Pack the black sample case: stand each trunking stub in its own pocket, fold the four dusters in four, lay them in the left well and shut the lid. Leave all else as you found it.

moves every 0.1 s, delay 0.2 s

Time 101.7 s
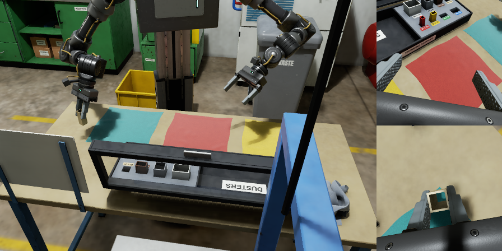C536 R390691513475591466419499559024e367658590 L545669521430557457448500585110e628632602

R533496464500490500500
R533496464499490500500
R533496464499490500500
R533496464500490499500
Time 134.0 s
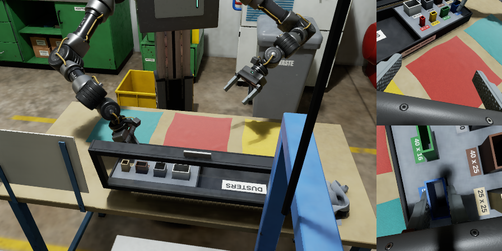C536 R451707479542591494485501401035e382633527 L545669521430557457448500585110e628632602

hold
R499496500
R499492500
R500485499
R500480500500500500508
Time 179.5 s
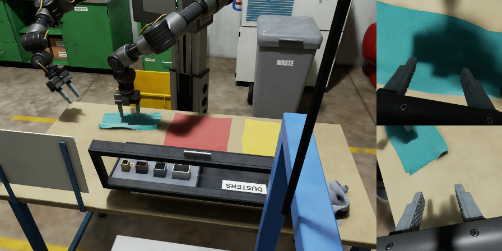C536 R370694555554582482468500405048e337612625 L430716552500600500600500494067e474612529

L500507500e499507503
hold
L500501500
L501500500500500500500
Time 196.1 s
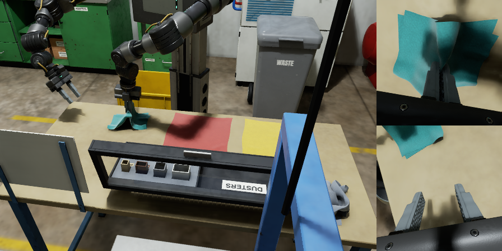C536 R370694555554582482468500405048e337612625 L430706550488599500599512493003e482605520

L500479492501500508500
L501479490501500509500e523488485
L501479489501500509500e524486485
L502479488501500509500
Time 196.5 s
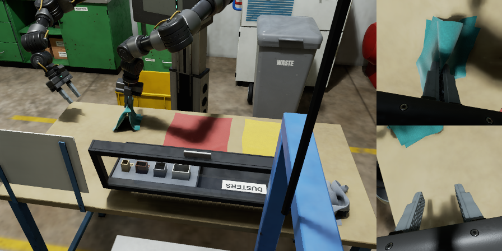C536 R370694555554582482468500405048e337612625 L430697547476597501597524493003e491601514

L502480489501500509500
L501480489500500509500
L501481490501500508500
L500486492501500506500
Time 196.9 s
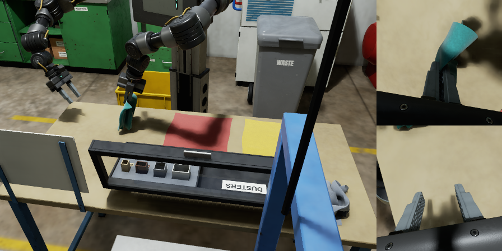C536 R370694555554582482468500405048e337612625 L431688542464593502593536494003e502596509

L500491495500500504500
L500495498
L500498499500500501500
hold
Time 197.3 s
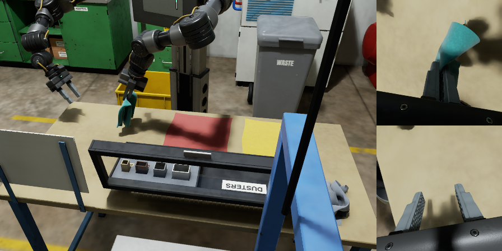C536 R370694555554582482468500405048e337612625 L431684540458591502591542494003e507595507

hold
hold
hold
hold
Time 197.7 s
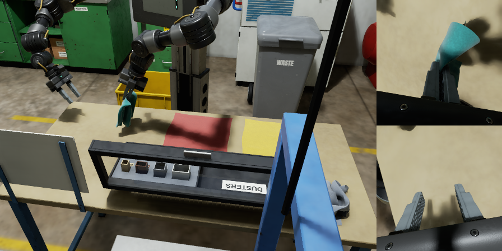C536 R370694555554582482468500405048e337612625 L431684539458591502590542494003e508595507

hold
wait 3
R500497500e499494499 L500497500
R500492500e499489500 L500491501e500491500
R500486500e499485501 L500486501e500485500
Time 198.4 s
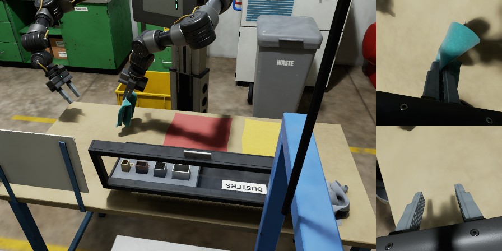C536 R370693555554582482468500405048e337611625 L431684539458591502590542494003e508595507

R501487501e500487501 L501487500e500486500
R501492501e501493501 L501493500
R500498500e501498500
hold
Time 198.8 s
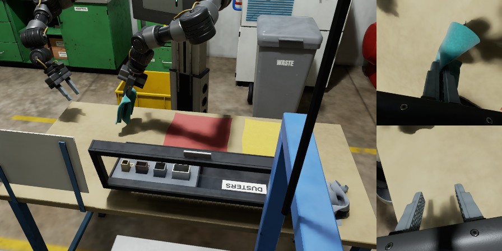C536 R370689555554582481468500405048e337606625 L431679539458591502590542494003e508590507

hold
hold
hold
hold
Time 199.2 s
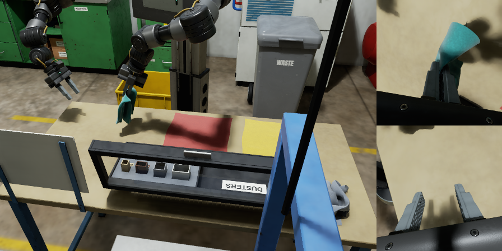C536 R370689555554582482468500405048e337606625 L431679539458591502590542494003e508590507

B500500501
B500500506
B500500513
B500500520
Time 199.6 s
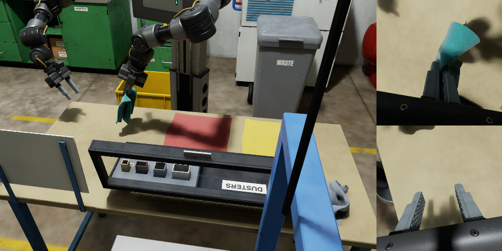C536 R370689555554582482468500405048e337606624 L431679539458591502590542494003e508590507

B500500526
R502500499 B500500532
B500500538
L501500500 B500500544
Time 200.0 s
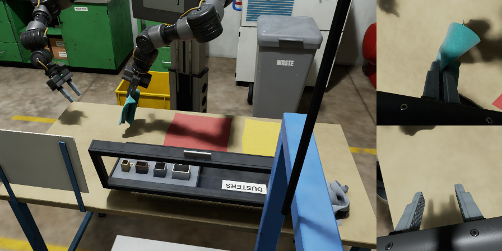C536 R377689546556582486476500403048e339606613 L440679535458591499591542501003e519590509

B500500550
R501499500 B500500554
B500500559
L501499500 B500500564
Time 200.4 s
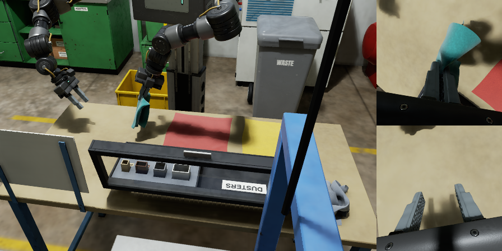C536 R391689533557582493488500401048e345606592 L454679530458591494590542512003e538590515

R501500500 L501499500 B500500569
B500500572
B500500575
L501500501 B500500578
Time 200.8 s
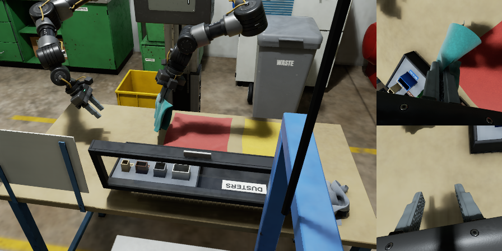C536 R415689516557582505508500400048e359606564 L477679526460591486586542530003e564590529

R501499500 B500500579
B500500583
B500500583
B500500585
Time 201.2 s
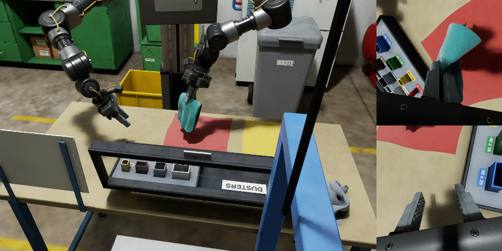C536 R447689503555582518531500405048e382606536 L506679527465591477576542549003e590590551

B500500585
B500500585
B500500584
L500499501500499500500 B500500583
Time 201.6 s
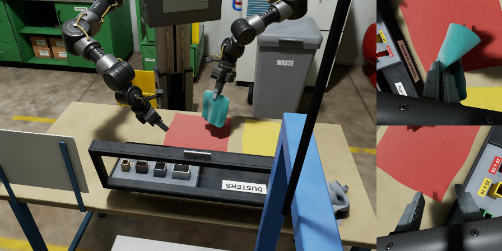C536 R485689498548582531555500416048e413606513 L535679536472591468561542567003e610590580

B500500581
B500500578
L499500500 B500500576
B500500572
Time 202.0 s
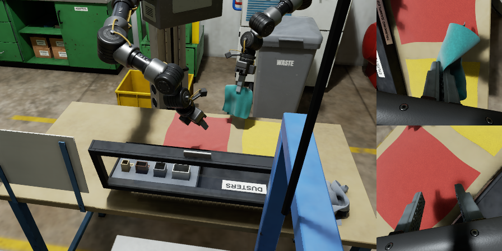C536 R521689502539582542574500432048e448606499 L560679552481591462542542581003e622590613

B500500568
R499500500 B500500564
B500500560
B500500555
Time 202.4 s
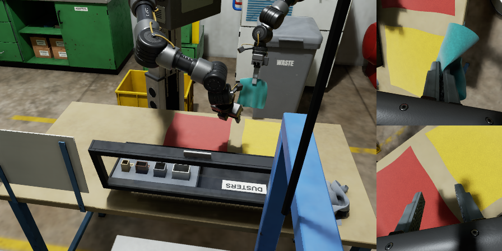C536 R551689513529582550587500450048e479606494 L578679570489591459523542588003e626590642

R499500500 B500500550
B501500544
B501500538
R499500499 L500500499 B500500532
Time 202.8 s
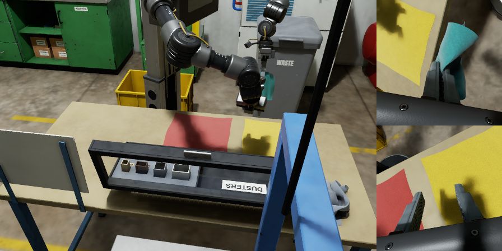C536 R571689525520582554593500464048e502606495 L589679586496591458509542590003e624590663

B499500526
L498499499500501500500 B500500520
B500500513
R499500499 B500500506
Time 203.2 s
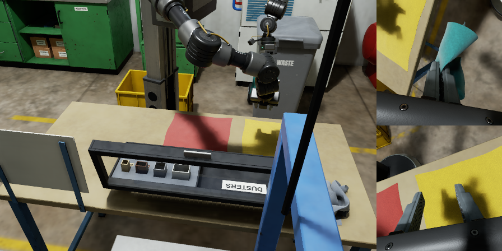C536 R582689533515582555596500473048e515606497 L594679595500591458501542591003e622590675

R499500499 B504500502
L500500499 B514500500
B527500499
B540500499
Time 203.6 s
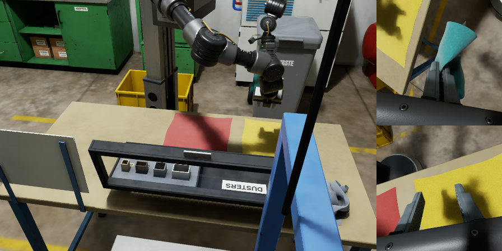C536 R584688535515582555597500475048e518606496 L595679597501591458500542591003e624590675

B550500500
B556500500
B557500499
B556500499
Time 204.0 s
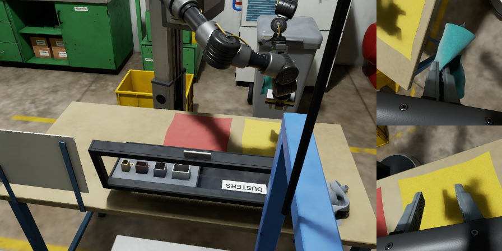C536 R601689527515582555597500475048e536606487 L612679589501591458500542591003e643590666

B550500499
B542500499
B530500500
B516500500
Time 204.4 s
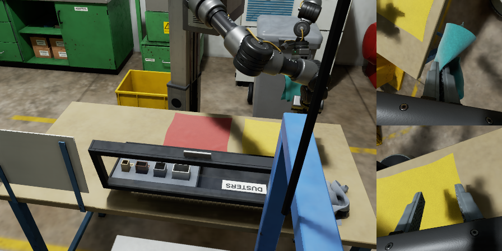C536 R622689516514582556597500475048e556606478 L634679578500591458500542591003e663590656

B505500498
B500500493
B499500485
B499500476
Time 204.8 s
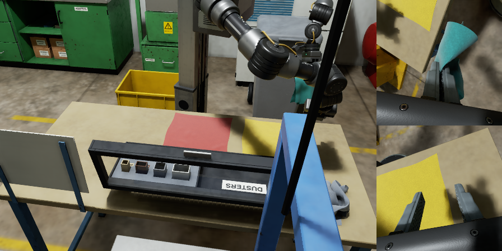C536 R628689513514582556597500474048e559606476 L639679575500591458500542591003e667590654

R501502497 B500500468
L501501497 B500500460
B500500453
B500500447
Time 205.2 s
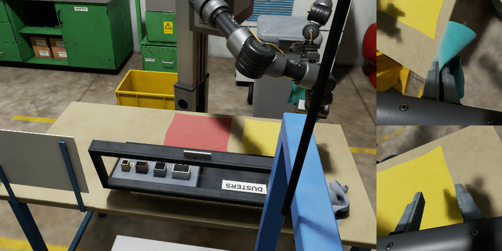C536 R618689506519582554594500467048e545606474 L635679567497591458507542590003e669590641

B500500441
R499499500 L499500500 B500500436
R500500499500501500500 B500499431
B500499426
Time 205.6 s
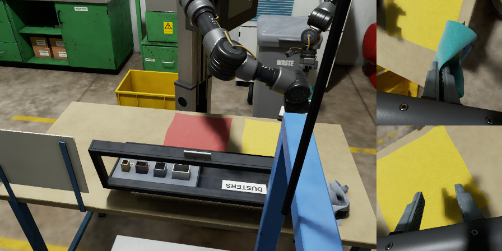C536 R597689493528582550587500451048e518606473 L623679550490591459522542588003e669590616

R499500500 B500499423
B500499421
B500499420
B500499417
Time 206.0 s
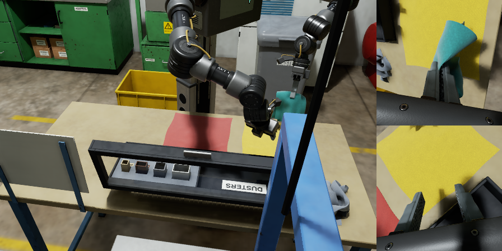C536 R566689481539582542574500432048e483606480 L605679531481591462542542581003e664590585

L500500500 B500499418
B499499418
B499499419
B500499421
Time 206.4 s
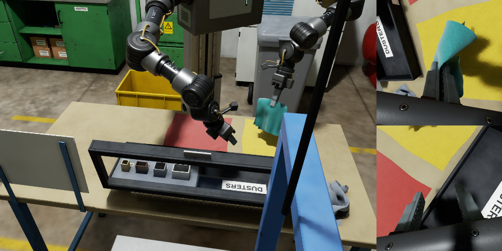C536 R525689477549582530552500415048e449606496 L576679514471591469562542566003e650590552

B500499425
B500499429
B500499433
B499499438
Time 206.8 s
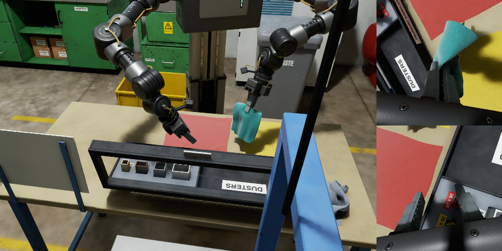C536 R495689481554582519533500406048e422606518 L552679507466591476574542552003e630590527

B499499444
L501499501 B499499449
B500499457
R501500500 B500499464
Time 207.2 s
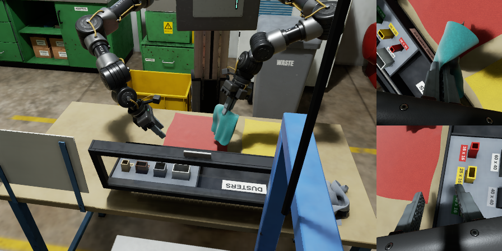C536 R469689490557582509516500401048e405606539 L531679505462591482583542537003e612590511

R502500499 B500499472
L502500500 B499499480
B499499488
R502499500500499500500 L502499500
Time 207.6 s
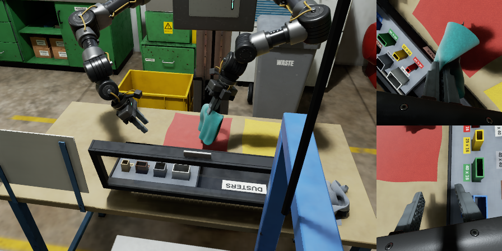C536 R456689497557582503505500400048e399607550 L518679505460591487586542528003e602590504

hold
hold
hold
hold
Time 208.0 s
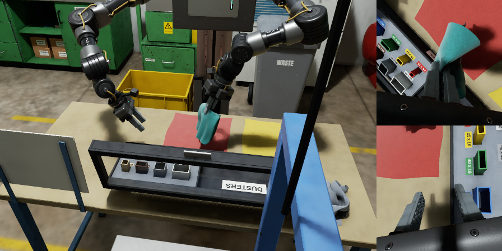C536 R455688498558582503505500400048e398606551 L517679506460591487586542527003e601590503

L500500501
hold
hold
hold
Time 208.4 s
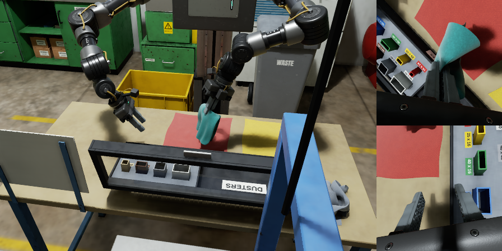C536 R455689498557582503505500400048e398606551 L517679506460591487586542527003e601590503

R502498501500502500508 L501499496500501500500 B500500500
R505495502500505501516 L503498492500503500500
R509491503500509502500 L505496486500505500500
R513488504501512503514 L507495481500507500500
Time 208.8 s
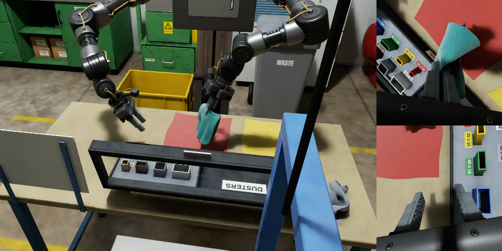C536 R456688498557582501502500400057e397607552 L518679504460591488587542526003e602590504

R515486505501515503500 L508494478500508500500
R516485505500516503508 L509494476500508500500
R515485505500516502500 L509494475500508500500
R516485505500515502507 L508494475500509501500
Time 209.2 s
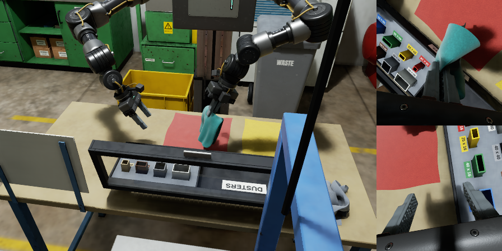C536 R461683500553584492484501401078e393607557 L521677497459591492589542518003e606587504

R515486505501514503500 L508495474500509500500
R516486505501513503507 L508496473500508500500
R517487503501512502500 L507498472500507500500
R516488502500510501507 L506500470500507500500
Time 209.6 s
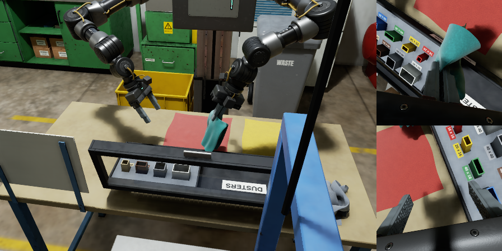C536 R467677502547586482464500407093e392606558 L524675486458591497590542507003e607585504

R516489502500508501500 L505500470500507500500e487496497
R516490503501508501506 L504500469499506500500e485496497
R516490503501508501500 L504501469499506500500
R516489502501508501504 L505502469500506500500
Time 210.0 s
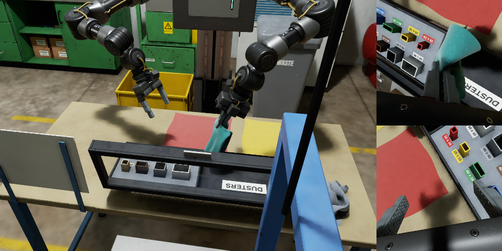C536 R474672503542587476451500413106e395606554 L527674474458591502591542498003e603583503

R516489501500507501500 L505501471500506500500
R515491502500507501500 L504501473500506500500
R511493502501505500500 L503501479499504500500
R507495501501504500500 L502500486499502500500
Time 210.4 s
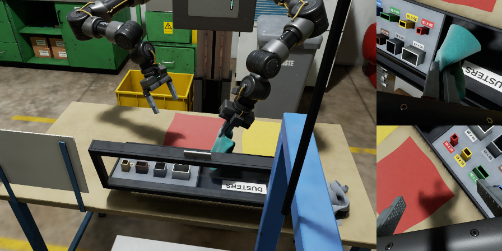C536 R480668504538588472441500419110e400604549 L529675461458591505590543490003e594585503

L501499493
L500499498500501500500
L500500500
hold
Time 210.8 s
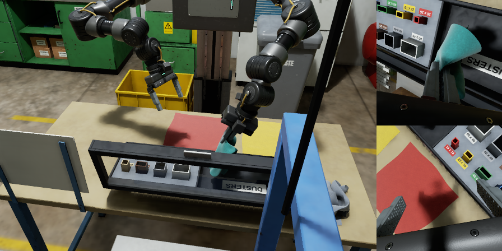C536 R483666504537588471437500422110e401604547 L529675456458590506589543486003e590586503

hold
hold
R501503501e500500500 L500503500e500502500
R501510501e500508500 L500510500e500509500
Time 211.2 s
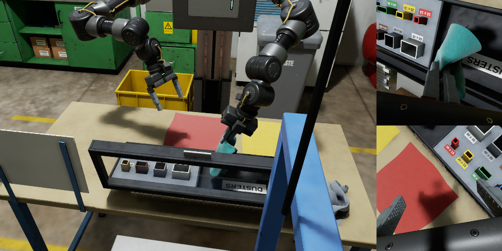C536 R483666504537588471437500422110e401604547 L529675456458590507589543486003e590586503

R500518500e500517500 L500519501e499518500
R499524500e500522501 L501524500e499523500
R500523499e500521501 L500523499e499522500
R500518500e500518500 L500518500e500518500
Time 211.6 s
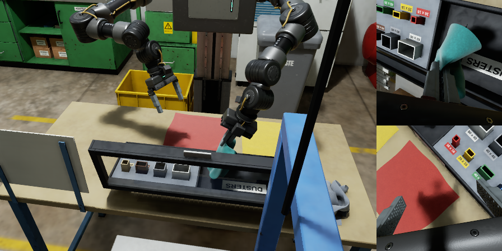C536 R483672505537588471437500422110e401609547 L529681456458590507589543486003e589592503

Re499511499 Le502510500
hold
hold
hold
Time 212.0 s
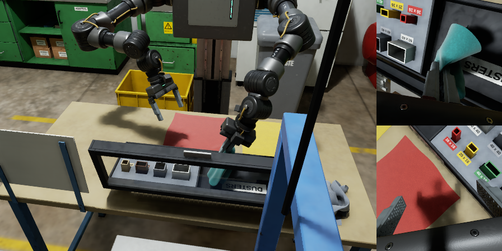C536 R483678504537588471437500422110e401615547 L529687456458590507589543486003e590597503

R500501500 L500501500
hold
hold
hold
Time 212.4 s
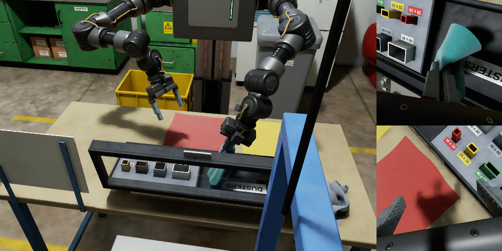C536 R483678505537588471437500422110e401614547 L529687456458590507589543486003e590597503

hold
hold
L496500501
L491500501
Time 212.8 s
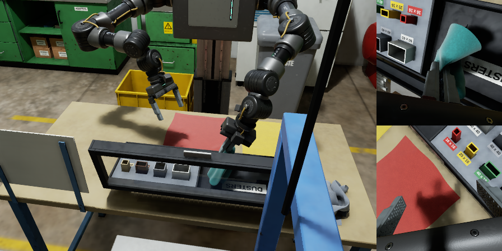C536 R483678505537588471437500422110e401614547 L529687456458590506589543486003e590597503

L485501502
L482501503
L480501504
L481502504
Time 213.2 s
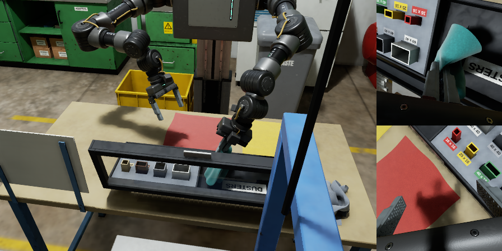C536 R483678505537588471437500422110e401614547 L524687457458590507589543486003e585598503

L486506503500500501500
L493509501500500503500
L504509499500500504500
L513508498501500504500
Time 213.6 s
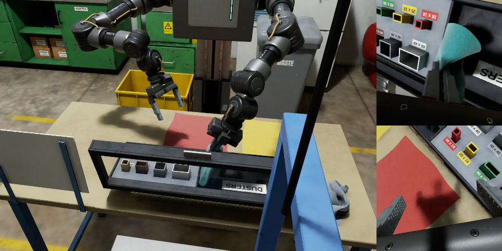C536 R483678505537588471437500422110e401614547 L518689458456590507589544486003e581600504

L517507498501500503500
L518507497500500503500
L518507498500500503500
L518508498501500503500
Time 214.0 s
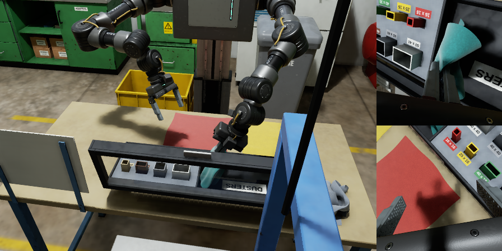C536 R483678505537588471437500422110e401614547 L525693456452587507586549486003e587603503

L517509497501500503500
L517511497500500502500
L516511498500500502500
L516511498500500502500
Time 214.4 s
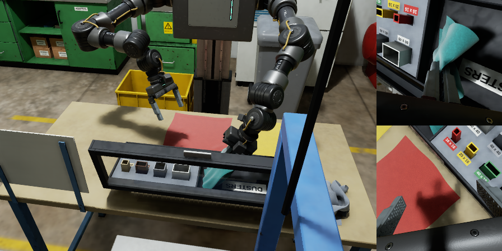C536 R483678505537588471437500422110e401614547 L531696456449586508585552487003e592607504

L516512497500500502500
L514513498500500503500
L513515498501500503500
L512515498501500503500
